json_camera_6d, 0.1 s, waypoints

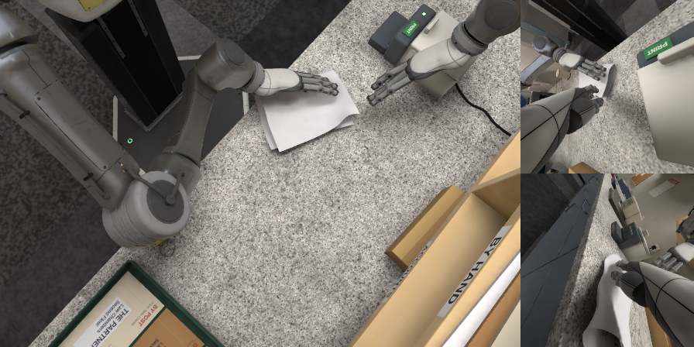R 67 -150 1003, 23 58 78, 91 -41 5, 39, tips 31 105 101, 29 155 105, 5 166 110, -19 156 105. L 348 -161 896, 24 62 75, 95 0 -31, 37, tips 30 -105 101, 29 -154 104, 5 -162 114, -19 -156 105. Camera 953, -1 -23 -97
{"right": {"position": [0.067, -0.150, 1.003], "rotation": [-0.349, -0.699, 0.623, 0.909, -0.414, 0.046], "gripper": 0.039, "thumb": [0.031, 0.105, 0.101], "index": [0.029, 0.155, 0.105], "middle": [0.005, 0.166, 0.110], "ring": [-0.019, 0.156, 0.105]}, "left": {"position": [0.348, -0.161, 0.896], "rotation": [0.188, -0.788, 0.587, 0.952, -0.001, -0.306], "gripper": 0.037, "thumb": [0.030, -0.105, 0.101], "index": [0.029, -0.154, 0.104], "middle": [0.005, -0.162, 0.114], "ring": [-0.019, -0.156, 0.105]}}

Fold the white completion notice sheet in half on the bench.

{"right": {"position": [0.066, -0.148, 1.016], "rotation": [-0.350, -0.700, 0.623, 0.909, -0.415, 0.046], "gripper": 0.039, "thumb": [0.030, 0.105, 0.101], "index": [0.029, 0.154, 0.104], "middle": [0.005, 0.166, 0.110], "ring": [-0.019, 0.157, 0.105]}, "left": {"position": [0.348, -0.161, 0.896], "rotation": [0.193, -0.786, 0.587, 0.951, 0.004, -0.308], "gripper": 0.038, "thumb": [0.030, -0.104, 0.101], "index": [0.029, -0.155, 0.104], "middle": [0.005, -0.166, 0.109], "ring": [-0.019, -0.156, 0.105]}}
